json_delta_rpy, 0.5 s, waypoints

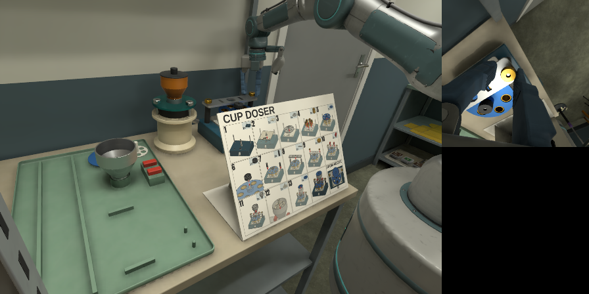R 756 -132 162, -8 -7 -99, -75 -65 11, 36. Base. Camera -3 557 483, 70 -50 -50, -54 -84 8

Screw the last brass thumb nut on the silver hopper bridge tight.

{"arm": {"position": {"x": 1.5, "y": -0.7, "z": 0.7}, "rotation": {"roll": 0.0, "pitch": 0.1, "yaw": 1.5}, "grip": 0.00}}
